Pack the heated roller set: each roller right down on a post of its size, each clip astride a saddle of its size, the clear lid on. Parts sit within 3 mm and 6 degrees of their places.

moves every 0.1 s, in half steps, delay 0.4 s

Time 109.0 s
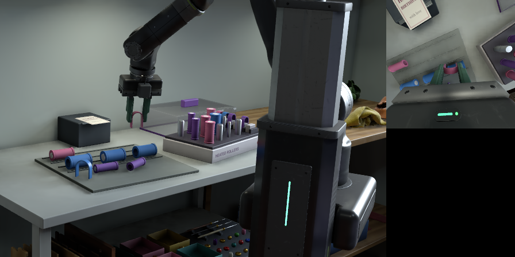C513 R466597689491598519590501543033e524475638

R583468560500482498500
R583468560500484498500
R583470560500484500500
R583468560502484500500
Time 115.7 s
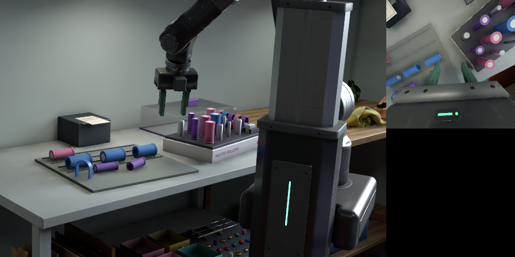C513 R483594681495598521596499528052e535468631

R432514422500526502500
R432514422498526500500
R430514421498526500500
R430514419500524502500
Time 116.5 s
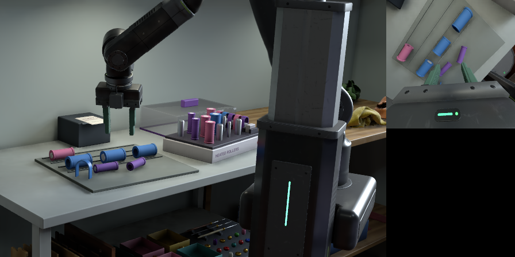C513 R451600645503598521599500488052e514479615

R473524467500510502500
R490522486
R498516498
R502508502
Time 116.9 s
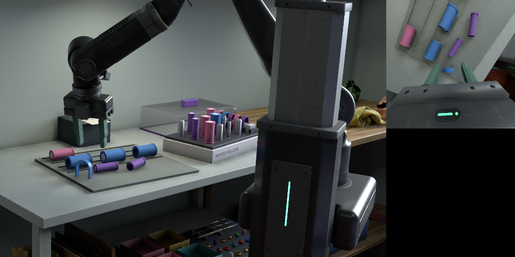C513 R437605629506598520596500472052e503488608

hold
hold
hold
hold
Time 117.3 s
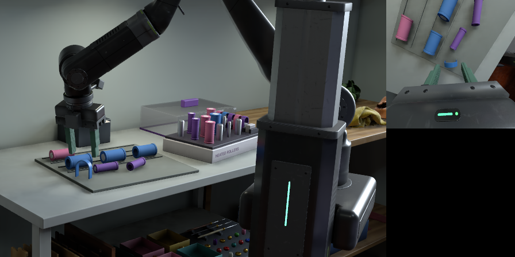C513 R436609628506598520595500470052e501490607

R504500503
hold
hold
R502498502
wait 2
R502510500500502500500
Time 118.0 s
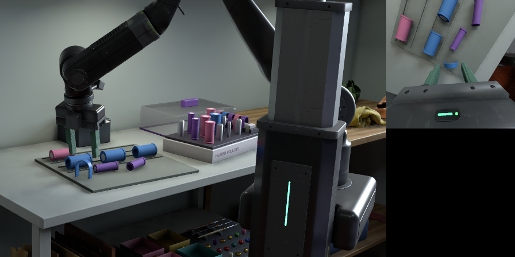C513 R436609628506598520595500470052e501490607

R502524500
R502534500
R502536500
R502530500
R502522500
R504512501
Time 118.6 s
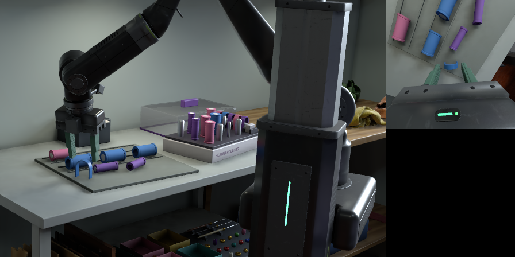C513 R436614628507598520595500469052e498493607

hold
R502498502
R502498502500500500460
R502498500500500500460
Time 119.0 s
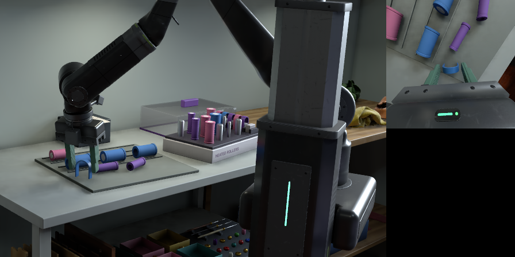C513 R436619628507598520595500469052e496496606

R502498500500500502460
hold
R502498502500500500460
hold
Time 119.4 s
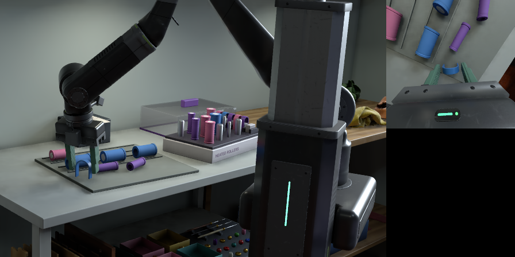C513 R436619628507598520595500469052e496496606

hold
hold
hold
hold
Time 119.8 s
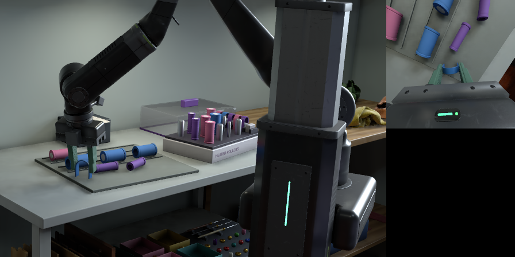C513 R436619628506598520595500469039e496495606

R507470505
R516442513500496500500
R535430532500490500500
R554434552500484500500
R568446564500478500500
R576460569500476500500
R577470574500476500500
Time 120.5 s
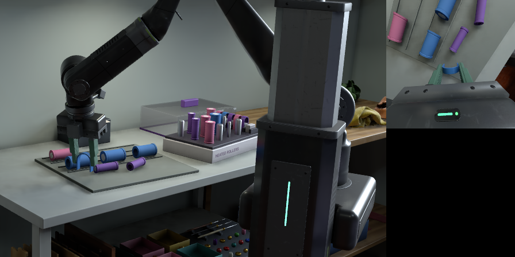C513 R438611630506598520596500472039e502488609

R579478576500474498500
R581480576500474498500
R581480574502476500500
R579482574502476500500
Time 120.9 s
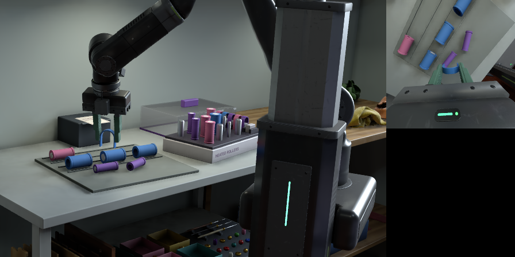C513 R453600644502598520599501488039e516477616

R579482574500474500500
R579482574500474500500
R581482574500476500500
R581482574500476498500
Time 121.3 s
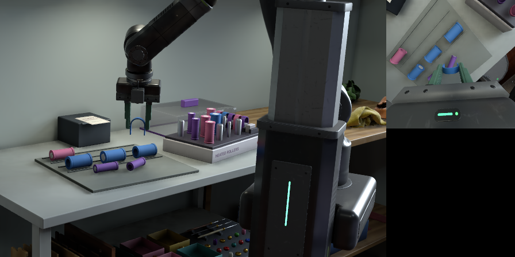C513 R470596661498598521600501507039e529470624

R579480574502474498500
R579480574502474500500
R579482574500476500500
R579482574500476498500
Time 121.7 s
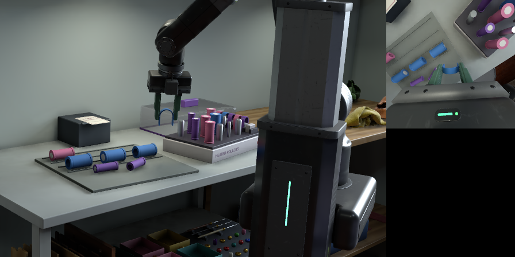C513 R487592677494598519596501527039e541466630

R579482574500474498500
R579482574502474500500
R579482574502474500500
R581482574500474498500
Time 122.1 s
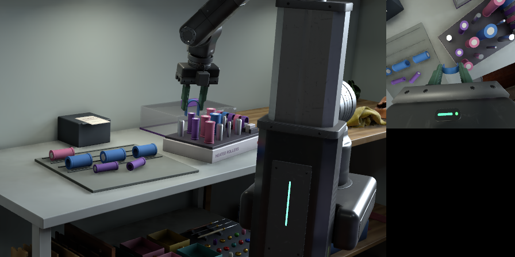C513 R504588694490598518589501545039e551463635

R579482574500474498500
R579488574500474498500
R579498574500476498500
R574522567500476500500
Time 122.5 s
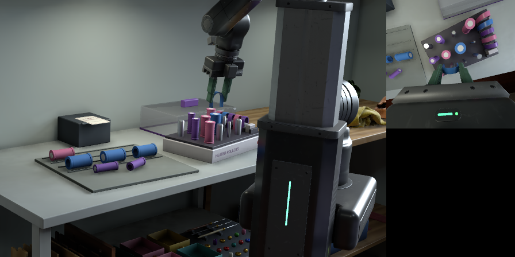C513 R521585710486598516579501562039e558463641

R563542557502480500500
R541548535502488498500
R518544513502494498500
R504532501
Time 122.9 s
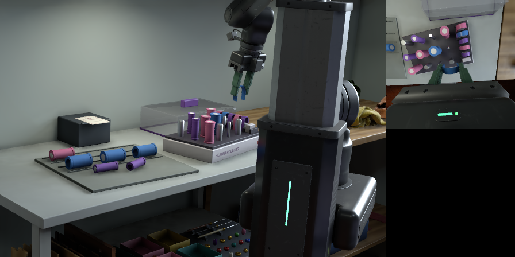C513 R539584727484598513566501575039e562466652

R500522498500500500500
hold
hold
hold
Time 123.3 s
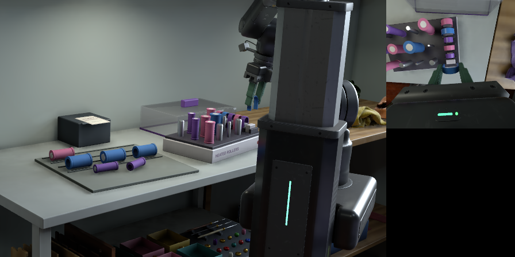C513 R546594733483598512559500581039e561470662

hold
hold
R501500496
hold
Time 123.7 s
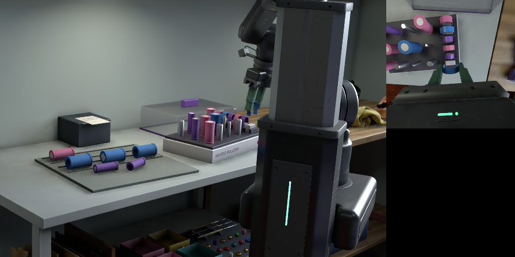C513 R546596733483598512559500580039e561471662

R501498496
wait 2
R500512498500498500500
R500526500
R500532500
R500532498
R501530496
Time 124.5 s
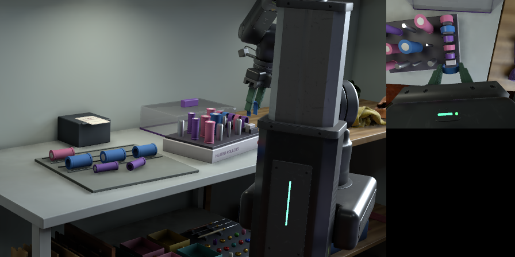C513 R546597733483598512559500581039e561471663

R500528498
R502526498
R502528498
R502528498500500500500
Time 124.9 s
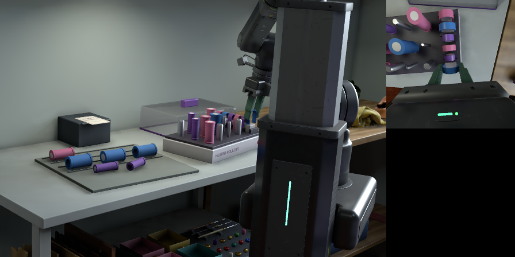C513 R546604733483598512559500581039e559474668

R502526498
R502520498
hold
hold
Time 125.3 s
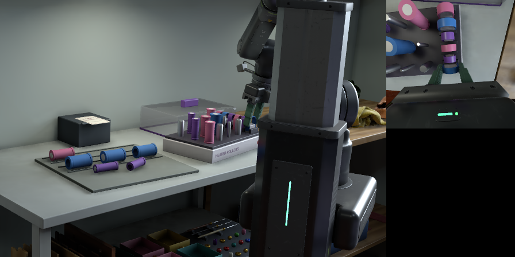C513 R546609733483598512559500581039e558476671

R502508498
R502502498500500500510
R502500498
hold
hold
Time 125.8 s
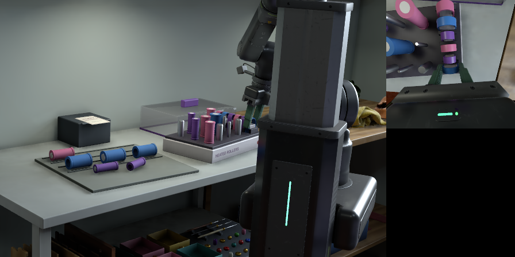C513 R545609733483598512558500581039e558477671

hold
hold
hold
hold
